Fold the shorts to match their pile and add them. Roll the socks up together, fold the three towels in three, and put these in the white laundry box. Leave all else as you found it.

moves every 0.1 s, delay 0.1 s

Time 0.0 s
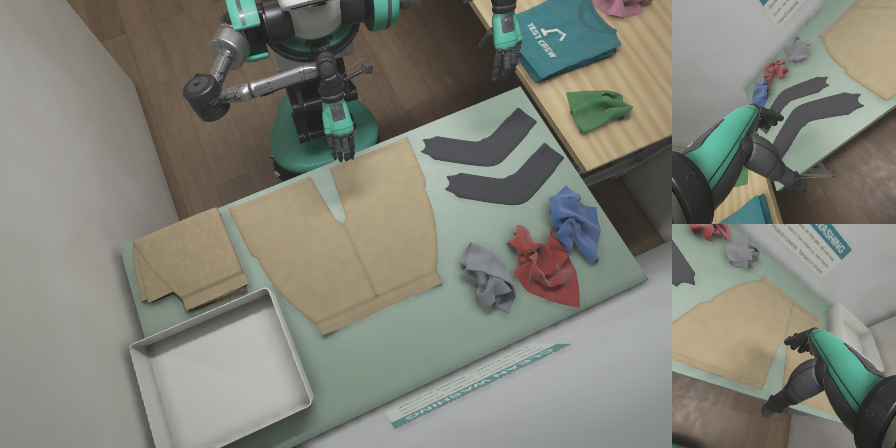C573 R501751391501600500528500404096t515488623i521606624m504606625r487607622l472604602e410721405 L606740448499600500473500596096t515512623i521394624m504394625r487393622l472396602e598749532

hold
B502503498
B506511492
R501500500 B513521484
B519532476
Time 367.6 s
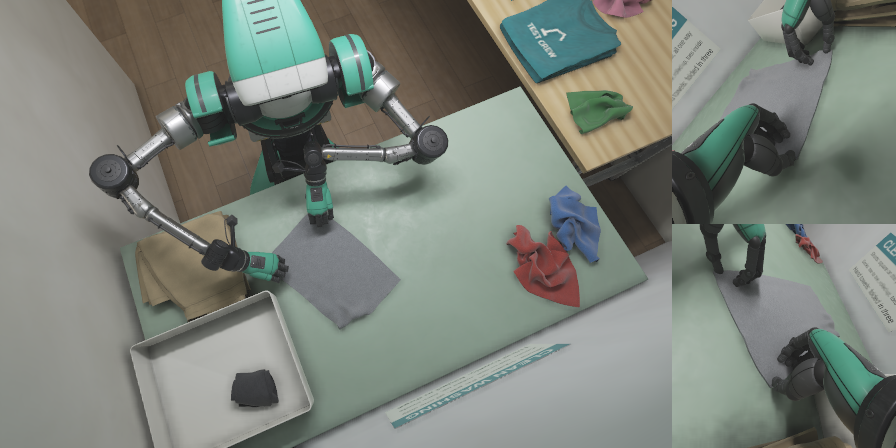C573 R446792306504600500600496493024t515528624i521566625m504568625r487566622l472568610e352730353 L478792347501600496490504599020t516469623i521434624m504433625r488434622l473432609e560754387

Rt503528488i499484495m500491497r500497500l500497500 L500500498t503470487i499516495m501510497r500504500l500504500
R501500500500500499500i499487496m500493498r500497500l500497500 L500500499499500500500r500503500
R502500500t502518491m500495499r500497500l500497500 L500500499t501487494i500509497m500506498r500503500l500503500
Rt502518491i500485494r500497500l500497500 L500500499499500500500t502489495i500511496m500504499r500503500l500503500
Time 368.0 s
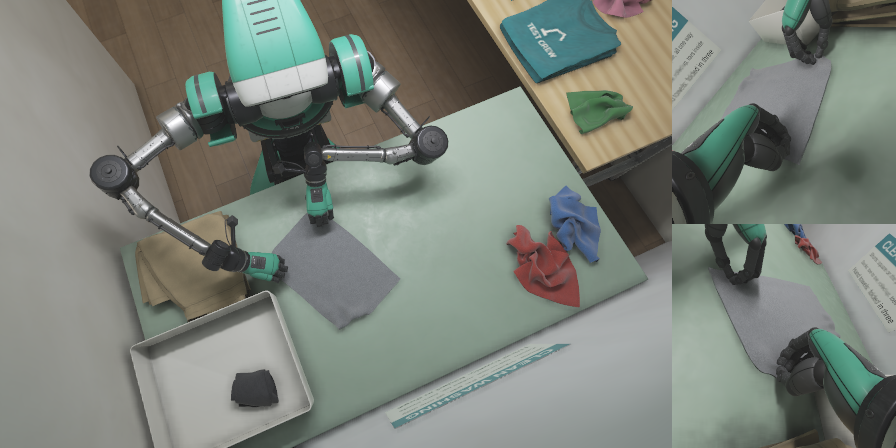C573 R447792306504600500600496493000t516544620i521560624m504559622r487561622l473563610e352730353 L478793347501600496490504599000t517450617i520442623m504441623r488438622l472436609e560754387

R501500500500500499500t503519491i500484494m500496499r500497500l500497500 Lt499515508i500498502m499499503r500503500l500503500
R501500500t503520490i499483494m500496499r500497500l500497500 L500499498t499513507r500505500l500506500
R502500500t503520490i498482494m501495499 L500499498t499509506i500499502m500500503r500505500l500506500
R503499500t503520490m501495499r500498500l500498500 L500499498t499501502i500502501m500503501r500505500l500506500
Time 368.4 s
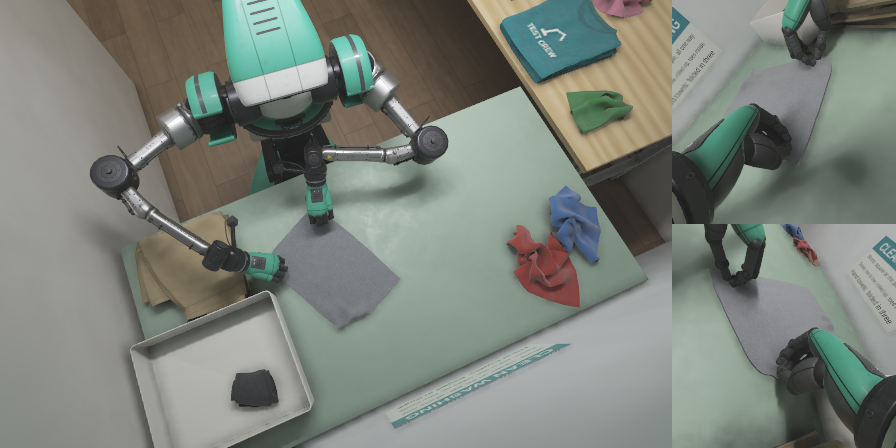C573 R447792306506600500600494493000t516546620i521559625m504557623r487557622l473559610e352730353 L478793346501600494490506599000t516458622i521441624m504444624r487442622l472441610e560754387

Rt503521489i499481492m501494498r500498500l500498500 L500500498t500498501i500504500m500504500r500505500l500506500
R501500500i500480492m500494498r500497500l500498500 Lt500496501i500505500m500505500r500505500l500506500
Rt503519490l500498500 Lt500496500i500505500m500505500r500506500
R500500500m500494498 L500500500t500495500i500505500m500505500
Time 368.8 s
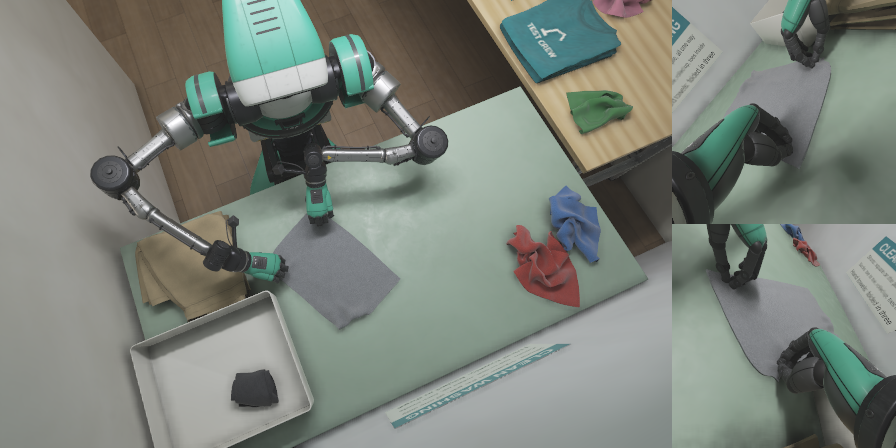C573 R448792306506600500600494493000t516550618i520557625m504556624r487554622l473556610e353730353 L478792345501600494490506599000t515458625i521444625m504448625r487449622l472449610e560754387

R500499500i497484494m500496499r500498500l500498500 Li500506500m500505500
Ri497484493 Li500507499
Rt504516492m500495498 Lt500495498m500502499
Ri498482492r500499500l500499500 L501500501t502481493i499510496m501505497
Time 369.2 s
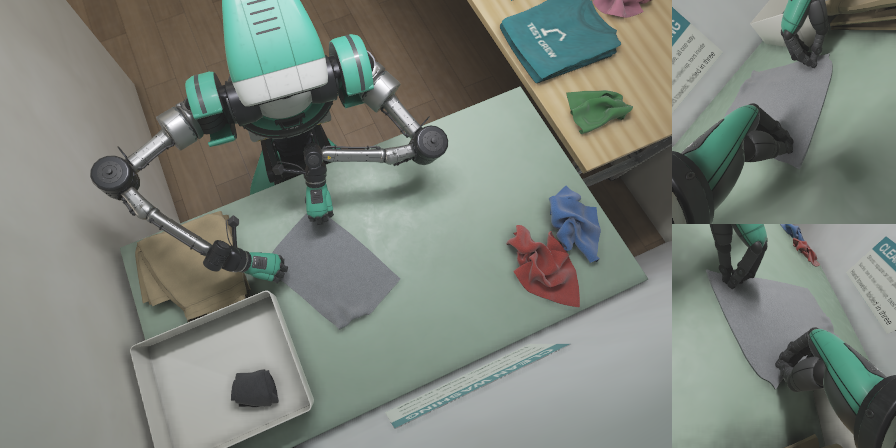C573 R448792306506600500600494493000t515553618i522555625m504553623r487552622l472554610e353730352 L478792345501600494490506599000t515457626i521447626m504452626r487453622l472451610e560754387

Ri495487494r500499500l500499500 Lt504468485i498516492m501508495
Ri495493497m501495498r500498500l500498500 Lt505460479i498520490m501510494
Lt505462480m501509495
Rt503509495i496492497 Li495517491
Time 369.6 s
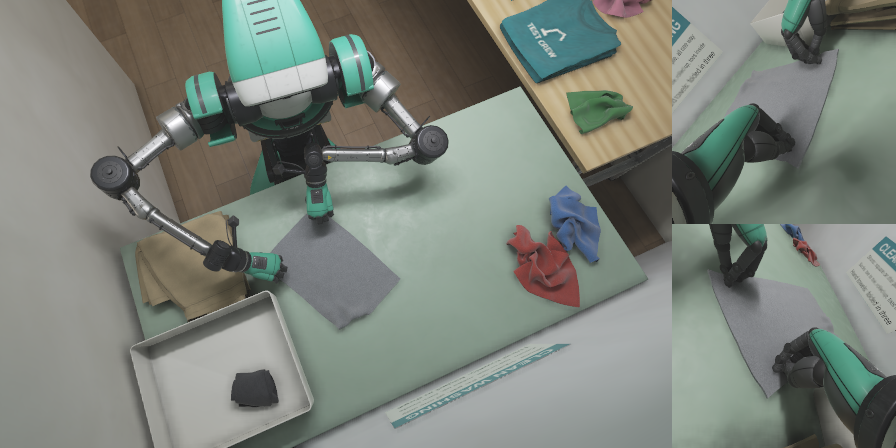C573 R448792306506600500600494493000t516560615i524545622m504551622r487550622l472553610e353730352 L478792346501600494490506599000t514452624i524451625m504454625r487453622l472451610e560754387

Ri498489495 Li497520490
Rl500499500
Rr500499500 Li496521490
Ri496491496
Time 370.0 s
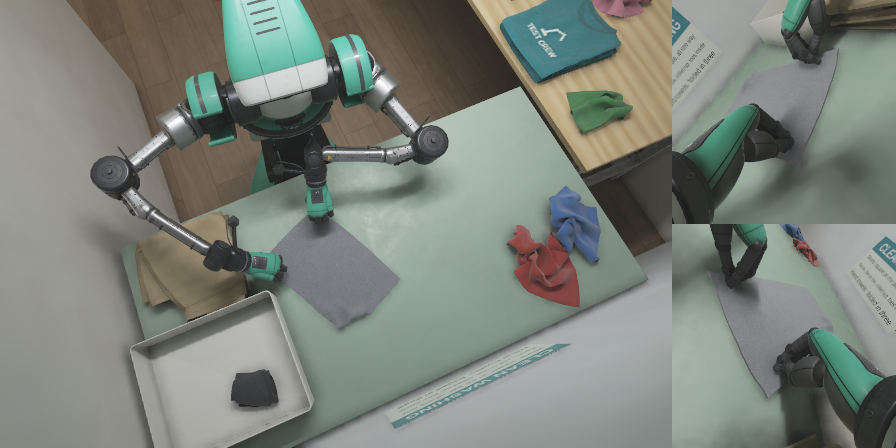C573 R448792306506600500600494493000t515561615i523546623m504551623r487549622l472552610e353730352 L478792346501600494490506599000t515451624i522447626m506453625r487453622l472451610e560754387

Ri496492496m500495498
Rt503509495i496491495
R500498500t504508496 L499499500t504468483i496521491r500499500
R500494500t502498501i497497498m500500499r500504500l500503500 L499495500t502481491i497513494m498503497r500496500l500496500
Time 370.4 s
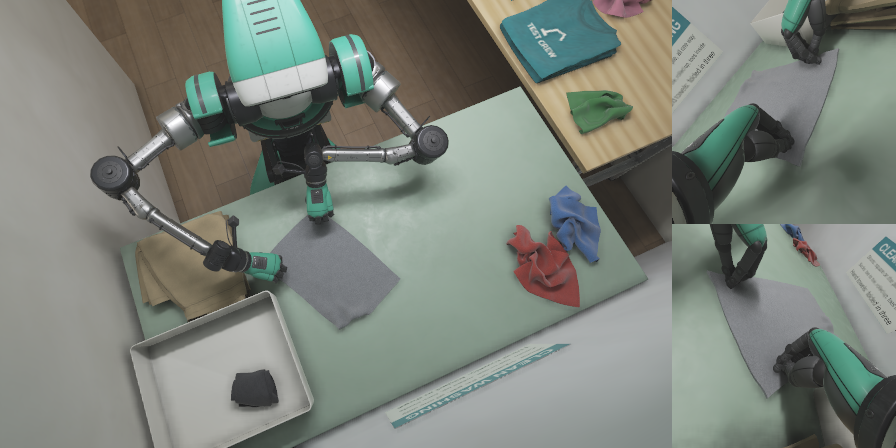C573 R448792306506600500600494493000t515561615i523545622m504550623r487549622l472551610e353730352 L478792346501600494490506599000t516451624i523447626m507453625r487453622l472451610e560754387

R500492500t501484507i499505501m500504501r500507500l498508500 L500492500t500497498i498506497m498499499
R500494500t501470509i499516503m500509502r500511500l500511500 Lt500513501i499496500m499491501r500490500l500493500
R500497500500500501500t501464509i500521503m500513502r501513500l500517500 L500497501t501517501i499490500m499487501r500486500l500486500
R499499500i501519502m500515502r500515500 L500499501t500522501i500486499m500482501r500481501l500485500
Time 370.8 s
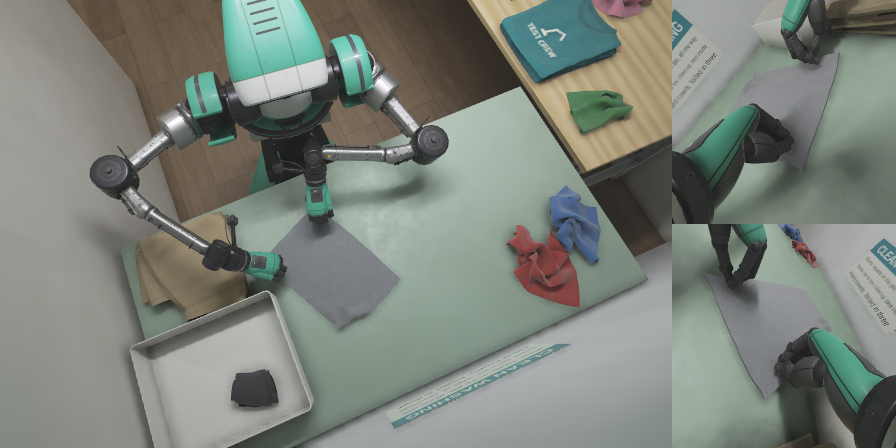C573 R448790306506600500600494493000t514559615i522548622m503552623r487555622l471558610e353730353 L478790346501600494490506599000t515452623i522446626m504451624r487448622l472446609e560753386

R498500501t500464510i502519503r500512500l501508500 L500499502501500500500t499519500i499486499m500483500r500489500l499486500
R497500501500500501500t499465510i502521505l501505499 L500500503m500489500r500492500l501491500
R497500501t499465510i503522507m500511503 Lt500506500r500496499l501494500
R498500500t500487501i500509502m501506501 L500500503501500500500
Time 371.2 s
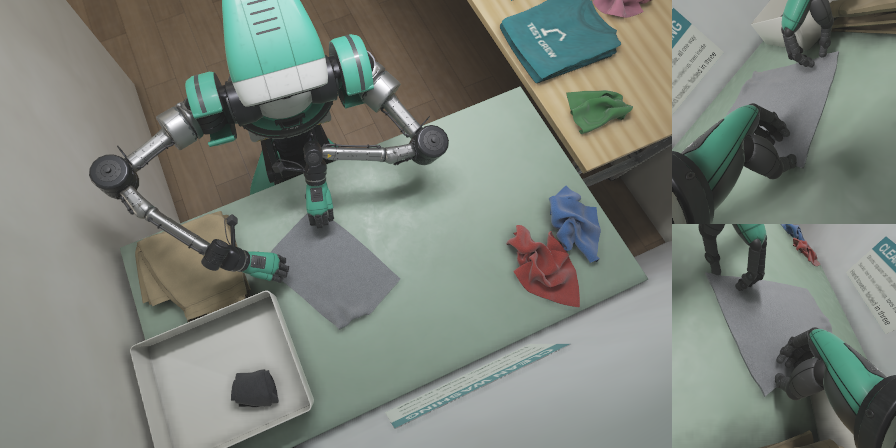C573 R447790306505600500600495493023t513528623i523567625m503566625r487571622l473572609e353730353 L478790346501600495490505599031t515476624i521429625m504430625r487430622l472428610e560753386

R498500500500500501500t501496500l500501500
Ri498502500 L500500502
R499500501 L499501501
R500503501i499500500 L500503501
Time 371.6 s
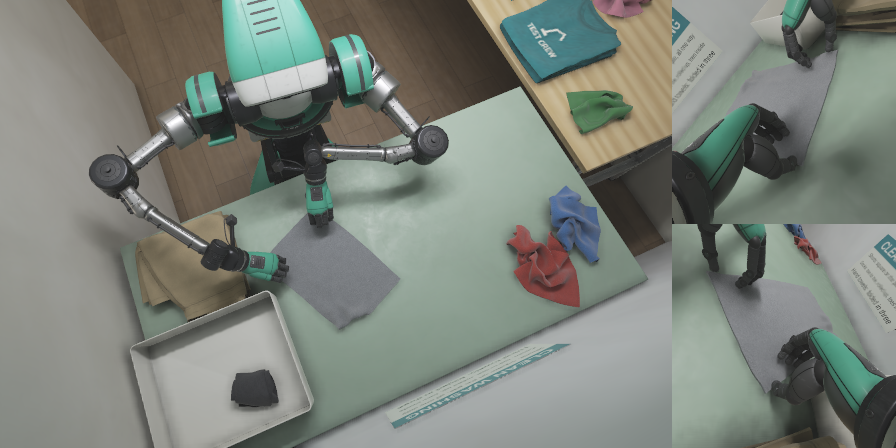C573 R446790306504600500600496493035t513521624i522572626m504571626r487572622l473574609e352729353 L478790347501600496490504599034t515478624i521429625m504429625r487428621l473426610e560753386

R500506500t501501501 L500505500
R500508500i499499500 L500508500
R500508500 L500509500
Rt501501500
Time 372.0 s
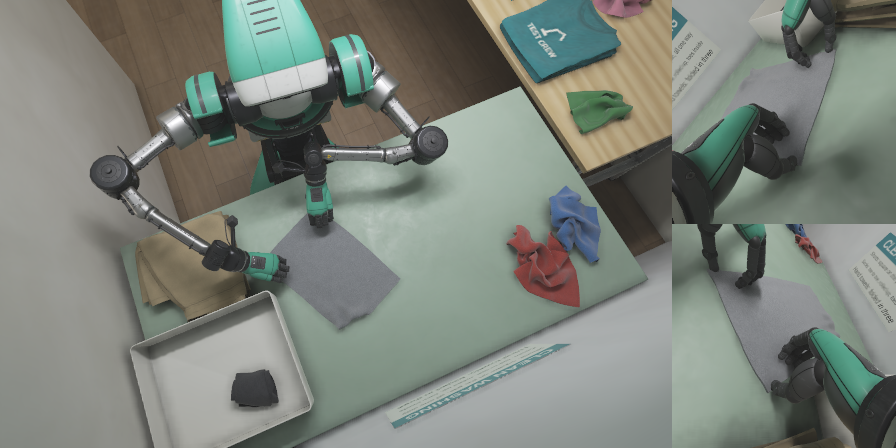C573 R446792306504600500600496493035t514521625i521572626m504571625r487572622l473574609e353730353 L478792347501600496490504599034t515478624i521429625m504429625r487428621l473426610e560754387

Rm500501500 L500504500501500500500
R500505500t502501500
hold
Rt501502500i500498500m500499500r500497500l500497500 Lt501500500r500503500l500502500
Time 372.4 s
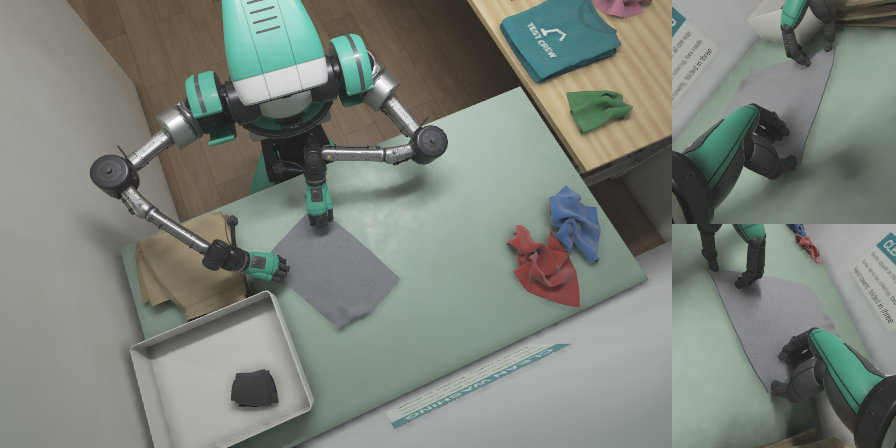C573 R446792306503600499600497493035t514522624i521571626m504571625r487572622l473574609e353730353 L477793347500600497490503599033t514477624i521429625m504429625r487428621l473426610e559754387

R500504500t502507499i500495499m500498500r500493500l500493500 Lt501493499i500504499m500502499r500506500l500506500
R500503500t502514497i500492498m500496499 Lt502484497i500508499m500504499
Rt503523494i500488497m500494498 Lt503473492i500514497m500507498
Rt503528490i500485495m500492497r500498500l500498500 L500503499499500500500t504471489i499516496m500509498r500502500l500502500
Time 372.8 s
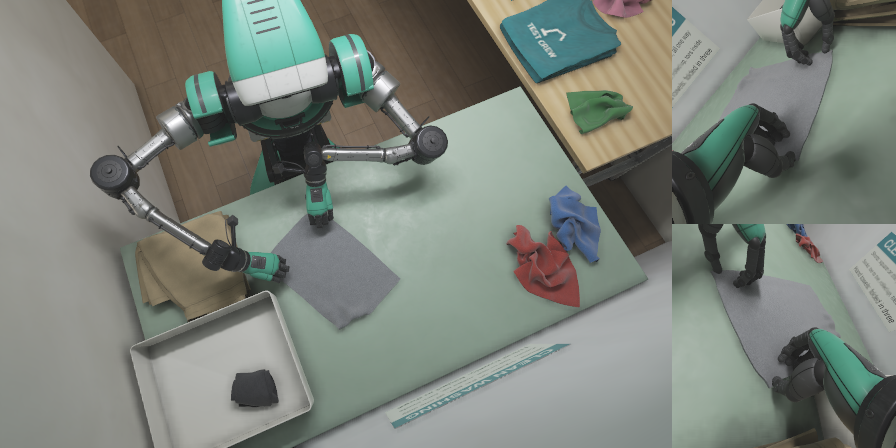C573 R446792306503600500600497493026t515527623i521567625m504569625r487566622l473568609e353730353 L477793347500600497490503599024t515471623i521432625m504431624r487433621l473431610e559754387

R500501500500500499500t502519493i500488497r500498500l500497500 Lt502481492i499513496m500508498r500503500l500503500
Rt501509497m500495500r500497500l500496500 Lt501491496i500509497m500506499r500504500l500504500
Rt501507498i499492498r500496500l500496500 Lt501494498i500508498m500505500r500504500l500505500
R500501500t500505498i499492498m500497500r500496500l500496500 L501501500500500500500t500496499r500504500
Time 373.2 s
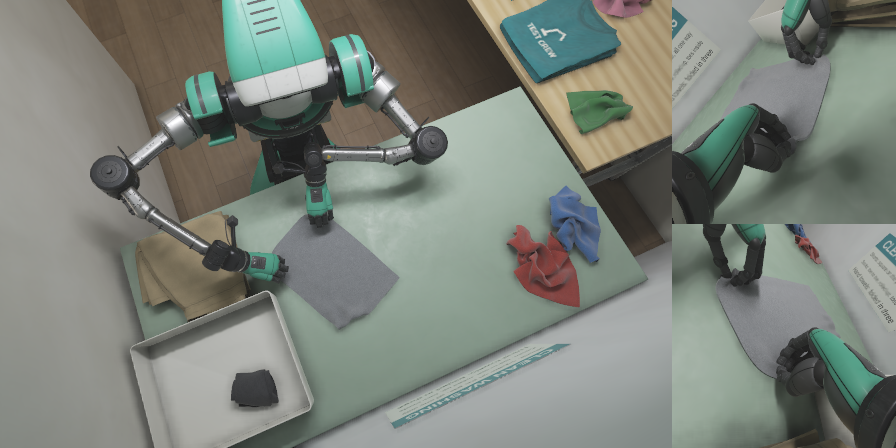C573 R447792306504600500600496493001t517545619i521560624m504562623r487562622l472564609e353731353 L477793347500600495490505599001t517454619i521439624m504437623r487437621l473435610e560755387

Rt500503500m500497500r500496500l500497500 Lt500497500i500507499r500503500l500503500
R500501500500500499500t500501500i500494499 Lt500496499i500508498r500503500
Rt500501500r500498500l500498500 L500502501500500500500t500496499m500504499l500502500
Rt500506498i499492498m500496499r500498500l500498500 Lt501491497i499510497m500506499r500502500
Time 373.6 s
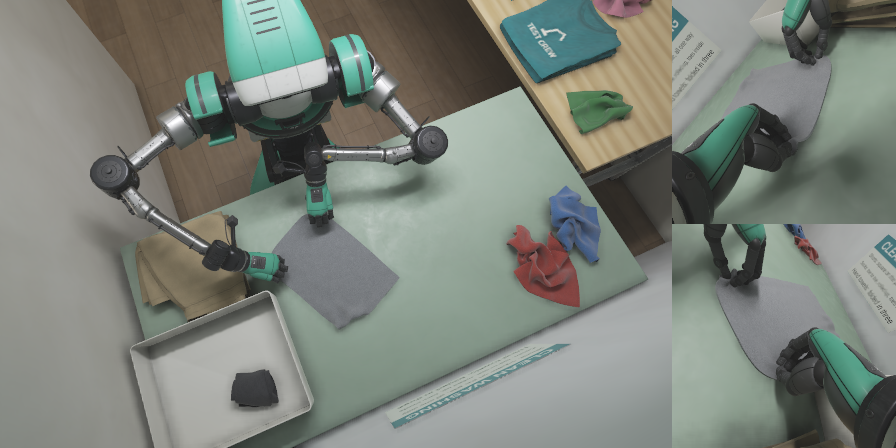C573 R447792306505600500600495493001t516544620i521559624m504561624r487558622l472560609e352731353 L478793347500600495490505599002t517456620i521440624m504438624r487441622l472439610e560755387

Rt500506498 L500502500499500500500t501489496i499511497
R500501500500500499500t500507498i499492497l500499500 Lt501488495i499512496m500507498r500502500l500501500
Rt502517493i500486495m500493498r500499500l500499500 Lt502480490i499516493m501509496r500503500l500502500
Rt503522489i500483493m500492497r500498500l500499500 Lt502479489i499517493m501510496
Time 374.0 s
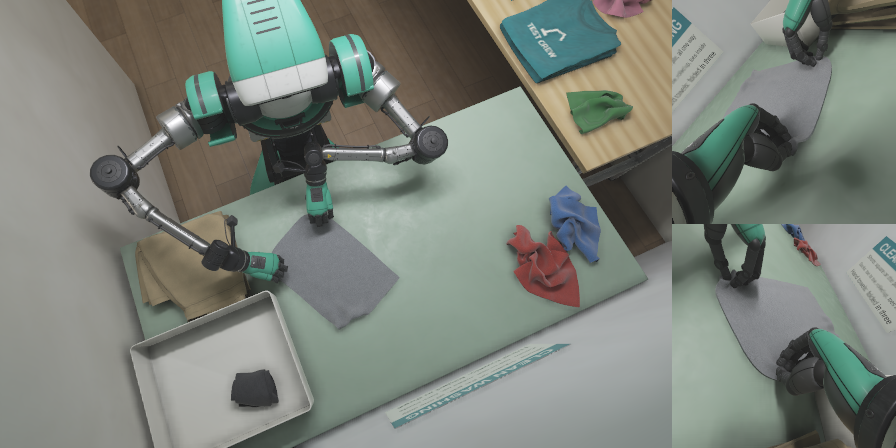C573 R447792306506600500600494493000t516544621i520559625m504559624r487556622l472558609e352731353 L477793347500600493490507599001t516455620i520440625m504439625r487442622l472440610e560755387

Rl500498500
R501501499t502522489i498482493m501491497r500498500 L501502500l500501500
Ri497481493l500498500 Lt503479489i501518493
Rt502521489m501491497r500498500 Lr500502500l500501500
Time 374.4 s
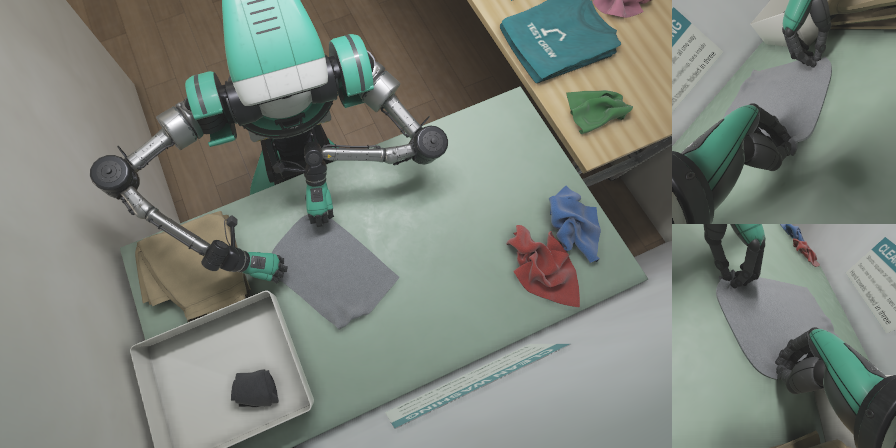C573 R447792306507600500600493493000t517547620i522559625m504558624r487554622l472556609e352731353 L477793347500600493490507599000t516455620i519440625m504440625r487444622l472442610e560755387

Rt503521489i498480492r500498500l500498500 Lm500510496
Rm500490496r500498500l500498500 L500501500
R499501500i500483493 Ll500501500
Rt503520489 Lt502478489
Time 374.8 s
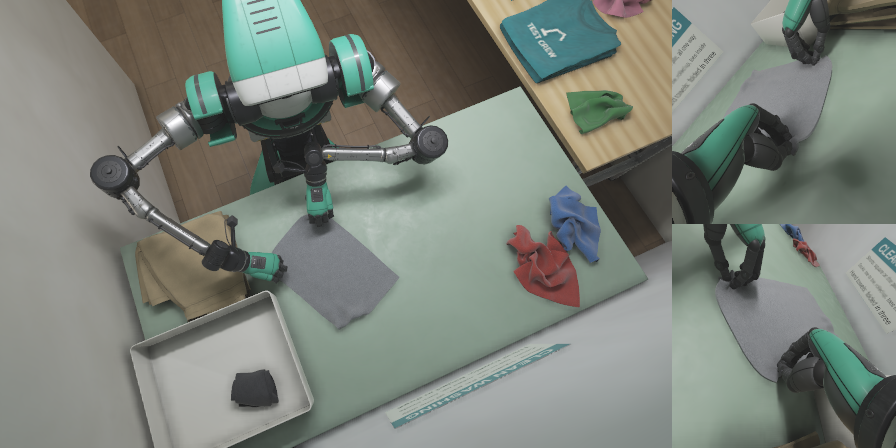C573 R447792306507600500600493493000t516549620i517556625m504557625r487552622l472554609e352731353 L478793346500600493490507599000t518455620i522440625m504440625r487445622l472443610e560755387

R499501499r500499500
R500501499l500499500 Li498519493
Lm501511496r500502499
Ri504481492 Lt501478488l500501500
Lt501477488i497520492m500511496
Ri500481491m501490496r500499500 Ll500501500
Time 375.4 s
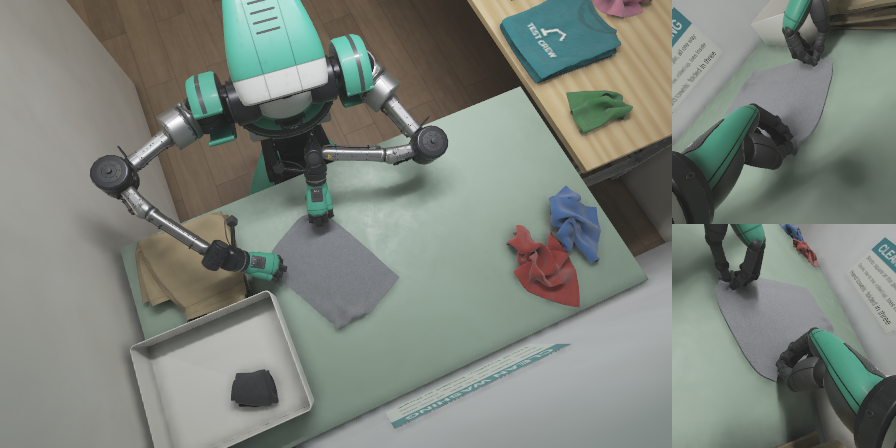C573 R447792306507600500600493493000t517550619i524554625m504556625r487551622l472553609e352731353 L478793346500600493490507599000t518455621i524441626m505440625r487446621l472444610e560755387

Ri494488494l500499500 Lt501476487m500512495r500501500l500501500
Rt503510495i496495498r500499500 Lr500502500
Rt503509495i496495498 Ll500501500
Ri497492496r500499500l501499500
